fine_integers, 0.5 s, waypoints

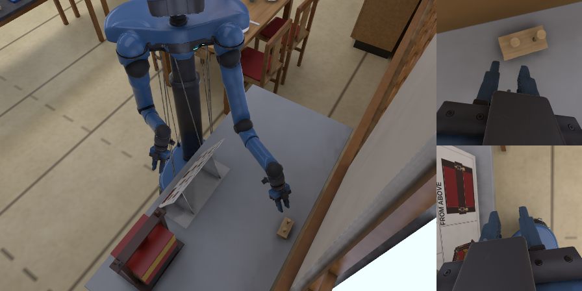R 379 -204 125, 38 -27 -88, -57 -82 1, 30. L 686 387 108, 46 21 -86, 40 -91 0, 30. Base. Camera 1263 -28 1531, -57 9 -82, 16 99 0
37859,-20448,12460,27752,-8755,6895,3038,68619,38747,10773,-28641,-6038,-7788,3031,0,0,0

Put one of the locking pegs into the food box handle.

37846,-20454,12461,27752,-8758,6895,3038,72308,39857,9462,-28646,-6325,-7699,3031,11,11,0
